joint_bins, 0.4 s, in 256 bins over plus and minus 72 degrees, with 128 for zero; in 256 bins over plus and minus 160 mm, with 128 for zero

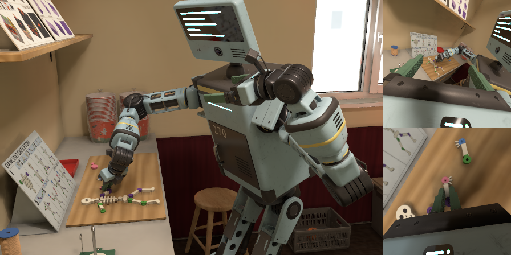R joints 99 40 -111 99 -129 91 138, 499 -327 849, 22 -55 -80, -93 -36 0, 13. L joints 44 69 28 113 -39 78 -9, 334 336 1354, 30 -94 -16, -90 -33 27, 110. Torso joints 471. Base. Camera 868 1186 1528, -44 -86 -27, -89 46 -2

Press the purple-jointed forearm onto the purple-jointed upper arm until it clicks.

127 128 128 127 127 127 128 27 128 128 128 128 128 128 128 255 128 128 128 128
